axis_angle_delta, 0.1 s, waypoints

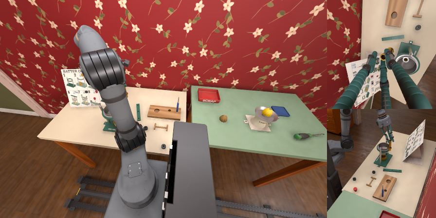R 272 -474 318, -5 -40 -91, -79 58 -21, 27. Base. Camera -49 91 755, 9 -66 -74, -99 -14 0

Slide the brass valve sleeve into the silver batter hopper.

position: 5.0 6.0 -0.2; rotation: 0.03 0.02 1.00 7.8; gripper: 2.0
base: 0.0 0.0 0.0
